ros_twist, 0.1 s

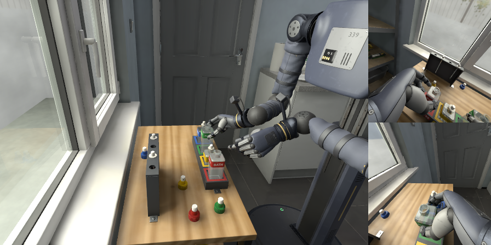R 455 -196 123, 72 -12 -69, -17 -99 0, 49, tips 15 11 124, 24 75 126, 6 76 125, -10 42 56, -22 42 51. L 435 -3 179, 49 -66 -57, -80 -59 0, 23, tips 15 -20 125, 15 -73 125, 6 -44 74, -10 -40 66, -21 -39 59. Camera 776 546 556, -25 -86 -44, -97 26 3

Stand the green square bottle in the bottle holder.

right_twist: {linear: {x: -0.011, y: 0.005, z: 0.019}, angular: {x: 0.00, y: 0.00, z: 0.00}}
right_gripper: {position: 0.062}
right_thumb: {thumb_x: -0.001, thumb_y: -0.043, thumb_z: 0.000}
right_index: {index_x: -0.001, index_y: 0.073, index_z: 0.000}
right_middle: {middle_x: 0.000, middle_y: 0.062, middle_z: 0.000}
right_ring: {ring_x: 0.000, ring_y: -0.011, ring_z: 0.023}
right_little: {little_x: -0.006, little_y: -0.002, little_z: 0.014}
left_twist: {linear: {x: 0.014, y: -0.005, z: 0.009}, angular: {x: 0.00, y: 0.00, z: 0.00}}
left_gripper: {position: 0.023}
left_thumb: {thumb_x: 0.000, thumb_y: 0.000, thumb_z: 0.000}
left_index: {index_x: 0.000, index_y: 0.000, index_z: 0.000}
left_middle: {middle_x: 0.000, middle_y: 0.000, middle_z: 0.000}
left_ring: {ring_x: 0.000, ring_y: 0.000, ring_z: 0.000}
left_little: {little_x: 0.000, little_y: 0.000, little_z: 0.000}
